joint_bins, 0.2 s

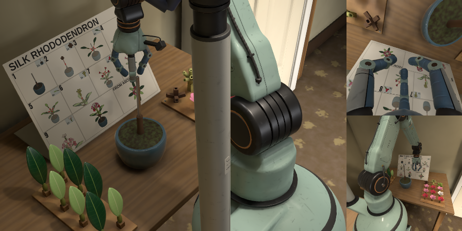R joints 14 28 106 3 42 -95, 463 -112 163, -1 2 -100, 19 98 1, 27, tips 0 -27 145, 16 9 144, -16 9 144. Torso joints 309. Base. Camera -371 667 1016, 49 -56 -66, -75 -66 0

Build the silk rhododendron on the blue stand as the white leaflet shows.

150 136 129 133 120 107 22 128 131 128 129 129 129 127 129 129 128 128 128 128
